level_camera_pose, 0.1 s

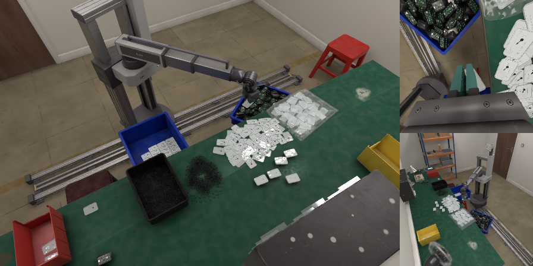R 275 1082 997, 19 98 9, 42 0 -91, 5. Base. Camera 1917, -2 82 58, 100 3 0
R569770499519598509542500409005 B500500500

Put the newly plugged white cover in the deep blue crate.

R569770499519598509542500409000 B483455511
